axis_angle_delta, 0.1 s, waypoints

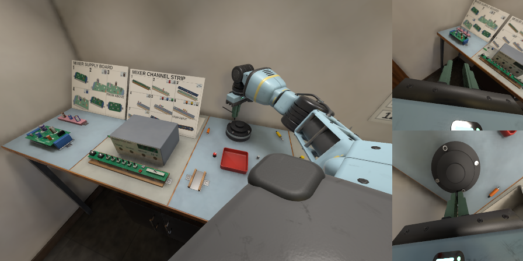R 519 -622 100, 0 -1 -100, 9 100 -1, 4. L 551 350 262, 85 -34 -41, -37 -93 0, 25. Base. Head -40 40. Camera 153 -55 534, 59 -49 -64, -64 -77 0

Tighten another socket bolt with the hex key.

right position: 1.1 1.3 0.0; rotation: 0.22 -0.46 0.86 0.2; gripper: 0.0
left position: 0.0 0.0 0.0; rotation: -0.92 -0.06 0.38 0.6
base: 0.0 0.0 0.0
head: 0.2 0.0
